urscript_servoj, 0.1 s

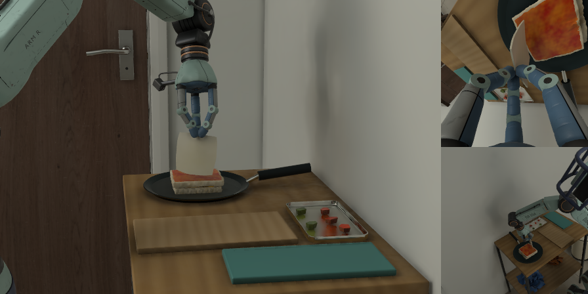R joints -41 30 77 -24 84 24, 416 266 139, -4 -41 -91, 91 37 -21, 0, tips 0 -7 148, 8 6 150, -7 2 148. Torso joints 152. Base. Camera 143 -1168 457, 21 95 -24, 98 -22 0
servoj([-0.7151, 0.5288, 1.3421, -0.4168, 1.4609, 0.4178])
rq_move(255)
set_thumb([0.000, -0.007, 0.148])
set_index([0.008, 0.006, 0.150])
set_middle([-0.007, 0.002, 0.148])
set_torso([0.152])
set_base([0.000, 0.000, 0.0000])

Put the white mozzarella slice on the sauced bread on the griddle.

servoj([-0.7340, 0.5867, 1.3118, -0.4221, 1.4491, 0.4383])
set_thumb([0.000, -0.001, 0.145])
set_index([-0.001, -0.001, 0.144])
set_middle([0.001, -0.001, 0.144])
